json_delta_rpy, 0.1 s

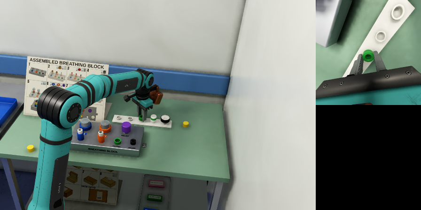R 614 -445 835, 0 0 -100, 86 50 0, 30. Base. Camera -713 -251 1845, 80 -17 -57, -16 -98 5

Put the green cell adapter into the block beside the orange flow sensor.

{"arm": {"position": {"x": -1.3, "y": 1.1, "z": 11.0}, "grip": 0.24}}
